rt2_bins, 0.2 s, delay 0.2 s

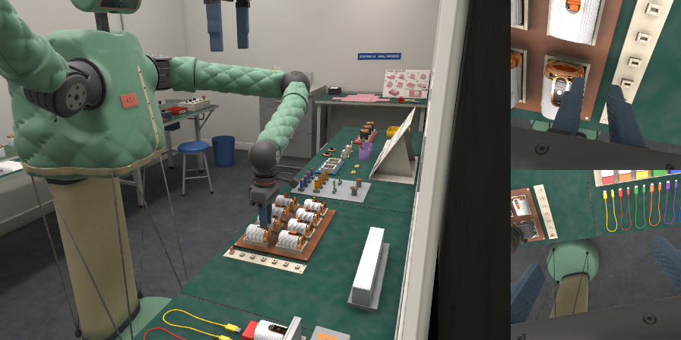R 675 -401 616, 0 0 -100, 0 -100 0, 110. L 631 -99 101, 0 0 -100, -9 -100 0, 24. Camera 958 -1064 624, -33 89 -33, 94 34 -3

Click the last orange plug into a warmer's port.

0 128 128 128 128 128 128 0 103 116 114 128 128 128 199
